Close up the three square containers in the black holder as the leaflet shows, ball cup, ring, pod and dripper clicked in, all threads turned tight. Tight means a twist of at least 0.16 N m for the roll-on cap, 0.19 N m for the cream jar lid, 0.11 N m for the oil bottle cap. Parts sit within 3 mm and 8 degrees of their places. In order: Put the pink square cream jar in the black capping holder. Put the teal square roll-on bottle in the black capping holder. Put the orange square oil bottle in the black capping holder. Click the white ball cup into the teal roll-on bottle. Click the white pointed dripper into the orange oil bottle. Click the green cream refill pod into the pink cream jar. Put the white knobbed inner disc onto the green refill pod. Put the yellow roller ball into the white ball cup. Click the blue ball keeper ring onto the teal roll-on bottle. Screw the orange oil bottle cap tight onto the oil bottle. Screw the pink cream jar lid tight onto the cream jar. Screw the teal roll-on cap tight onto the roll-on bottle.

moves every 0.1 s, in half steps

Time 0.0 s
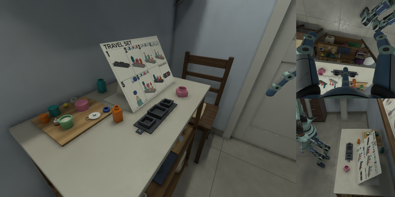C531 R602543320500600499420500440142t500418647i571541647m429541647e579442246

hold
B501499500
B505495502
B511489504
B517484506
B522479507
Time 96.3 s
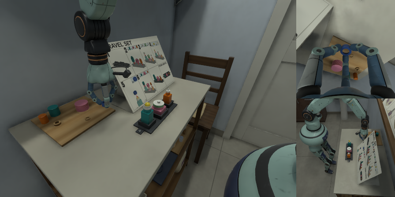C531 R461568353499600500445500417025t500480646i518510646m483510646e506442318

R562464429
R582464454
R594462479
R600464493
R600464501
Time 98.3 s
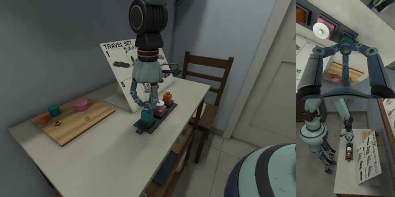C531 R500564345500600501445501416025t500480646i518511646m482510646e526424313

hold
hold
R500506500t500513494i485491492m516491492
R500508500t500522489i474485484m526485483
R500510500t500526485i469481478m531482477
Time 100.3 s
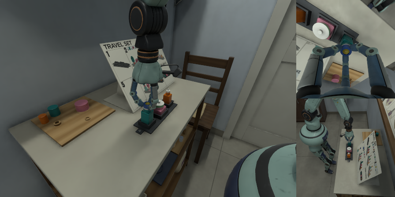C531 R500564345500600501445501416023t500481645i518511646m484509645e525424314

Rt500507497i491494496m509495496
Rt500499500i501500500m499500500
Rt500497500i502501500m498501500
Rt500496500i503502500m497502500
hold
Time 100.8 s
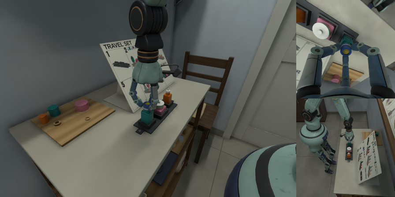C531 R500564345500600501445501416031t500477646i521512646m480511646e525424313

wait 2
Rt500499500i501500500m498501500
Rt500498500
Ri501500500m498501500
Ri501500500
R500496500t500499501
R500480500
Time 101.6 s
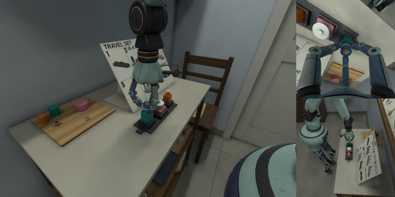C531 R500564345500600501445501416037t500474646i523513646m477513646e525424313

R493460501500502500500
R462454499500506500500
R428464499500510500500
R406486501500514500500
R394508501499518502500
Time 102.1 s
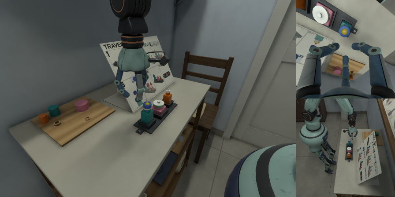C531 R486555345501600502439502421037t500473647i523513646m477513646e523422308

R389518503499518502500
R392518502499516502500
R394518501501516503500
R394518501501518503500
R393518500501518503500
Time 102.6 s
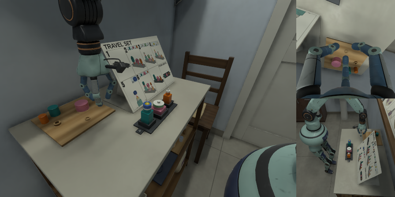C531 R457560345501600501427501432037t500473647i523513646m477513646e507435310

R393518500499516502500
R392518502498516504500
R393518503500516504500
R393518500501516503500
R394518501501518503500
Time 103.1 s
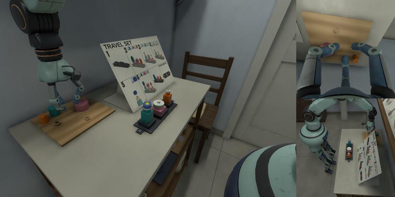C531 R430565345500600501418500443037t500473647i523513646m477513646e491454310

R392520502501518503500
R398520503500516504500
R427522501500510504500
R456524501501506503500
R479516500
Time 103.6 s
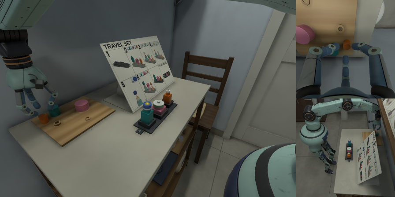C531 R405571345499600501411500455037t500473647i523513646m477513646e481481309

hold
R499500502
hold
hold
hold
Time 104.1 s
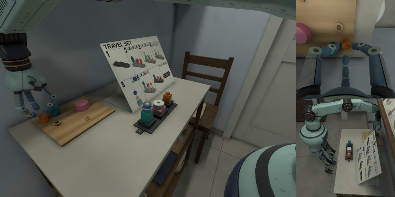C531 R404572345498600501411499455037t500473647i523513646m477513646e481483309

R500514500
R501528498
R501534498
R500530500
R500520500
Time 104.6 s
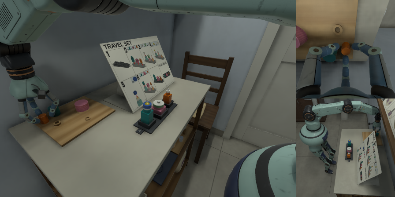C531 R404578344499600501411499455037t500473647i523513646m477513646e480487309

hold
hold
hold
Rt500506500i496498501m503498501
hold
Rt500506500i496498500m504498500
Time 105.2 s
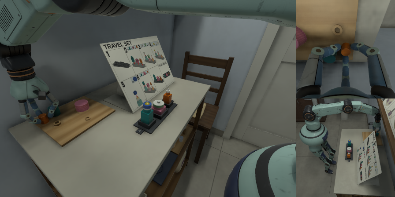C531 R404579344498600501411499455031t500478647i521512647m479512647e480487309

Rt500506500i495497500m505497500
Rt500506500i495497500m505497500
Rt500506500i495497500m505497500
Rt500503498i496498498m504498498
Rt500507495i490494494m510494494
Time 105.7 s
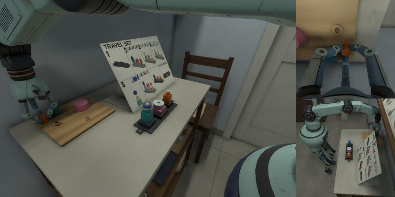C531 R405579344498600501411499455022t500483647i517510647m483510647e480487309

Rt500512493i484491490m516491490
Rt500513493i483490490m517491490
R502488501t500513494m516491491
R504468500
R527454501500494500500m515491492
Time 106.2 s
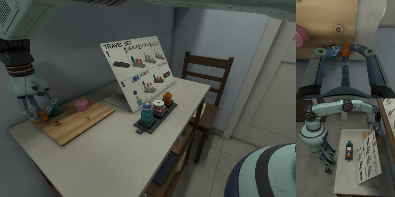C531 R405575345498600501411499454020t500484646i516509646m484509646e480484309

R565456502498484499500
R595464502498476499500
R608476503501472498500
R613482503501470498500
R611486502499470497500
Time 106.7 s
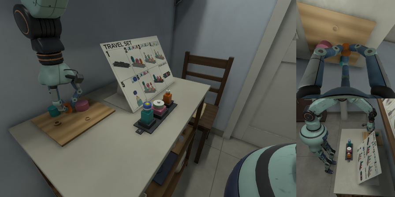C531 R432567346498600501425499434020t500484646i516509646m484508646e492453311

R612486505499472497500
R613484510499472497500
R611484514499470497500
R609486517500470496500
R608486523500470496500
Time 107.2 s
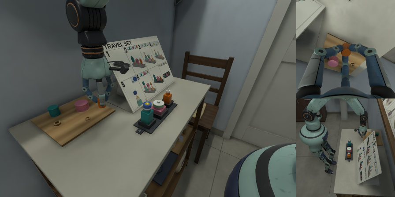C531 R462563349499600500446500416019t500484646i516509646m484508646e508436313

R607486530499470497500
R606484536501470498500i485489491m516493492
R604484539501470498500
R602486543499470497500
R601486549499470497500
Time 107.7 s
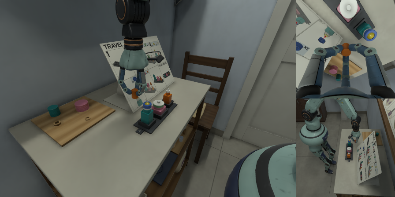C531 R488559359499600500469500405020t500484646i516508646m485509646e523428317

R599486552501472498500
R596484553501472498500i483491491m514490492
R596484553502470496500
R595486552502470496500
R581492545501476498500
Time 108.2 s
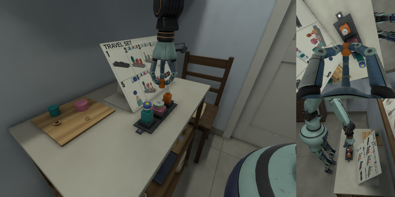C531 R514555373500600500496500400019t500484646i516508646m485510646e537425322

R556506531499484497500
R530512516499492497500
R511508509501496498500i483492491m514490492
hold
hold
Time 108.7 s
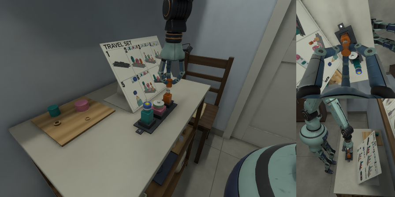C531 R522556378500600500504500400020t500484646i516508646m484509646e540426325

R498510499
R496520503
R496526503
R499528502
R500528500
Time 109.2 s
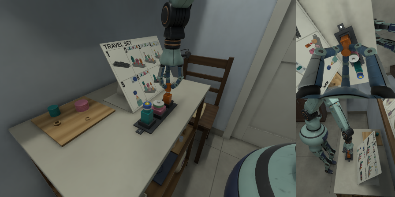C531 R522562379501600500504500400020t500484646i516508646m484509646e539429328

R500524500
R500514500
hold
hold
R500502500500544500500i483492491m514489492
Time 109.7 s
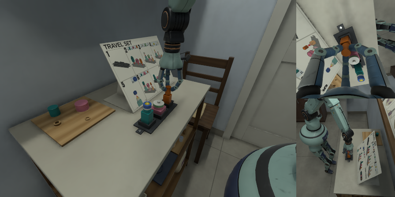C531 R522565379500600500501500400019t500484646i516508646m484509646e538431330

R500504500499586502500
R500504500499602502500
R502504501500602500500
R502504501500602500500
R500504500500604500500
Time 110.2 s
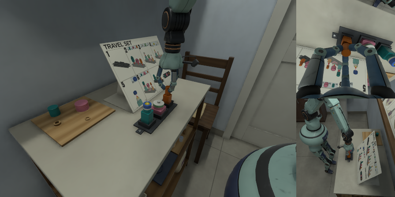C531 R522565378500600500419500441019t500484646i516508646m484508646e538431330

R500504500500604500500
R500504500500604500500
R500504500499604502500
R500504500499604502500
R502504501500604500500
